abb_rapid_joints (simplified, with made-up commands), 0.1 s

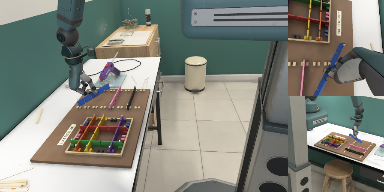R joints -2 71 83 26 -63, 556 -7 842, -25 -55 -80, 34 73 -60, 0, tips 38 47 120, 21 49 122, 6 40 64. Torso joints 820. Base. Camera 38 565 1219, 39 -78 -50, -91 -40 -8
MoveAbsJ [-1.9,71.0,82.8,25.9,-63.4], v10, fine, tool0;
g_MoveTo 0.0;
Set_thumb [38.1,46.8,120.1];
Set_index [21.3,49.3,121.7];
Set_middle [5.8,40.3,63.7];
Set_torso [820.3];
Set_base [0.0,0.0,0.0];

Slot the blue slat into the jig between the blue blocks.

MoveAbsJ [-3.1,69.5,87.0,23.6,-50.8], v200, fine, tool0;
Set_thumb [37.1,47.1,120.3];
Set_index [20.8,48.4,121.6];
Set_middle [5.8,40.3,63.6];
Set_base [-0.2,0.0,0.0];
